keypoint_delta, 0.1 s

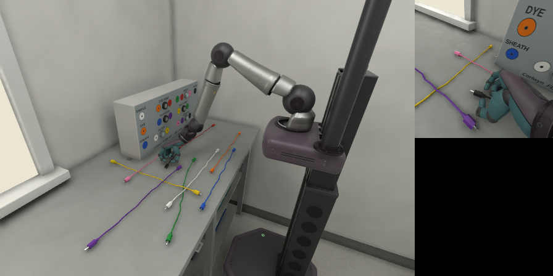R -172 598 885, -9 90 -43, -98 0 20, 12, tips 17 28 106, 18 66 108, 6 43 75, -10 40 66, -21 39 60. Base. Camera 1455, 2 45 89, 100 -4 0

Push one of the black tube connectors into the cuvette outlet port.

R498523491505500498496500500t500500500i500500500m500500500r500500500l500500499 B500500500
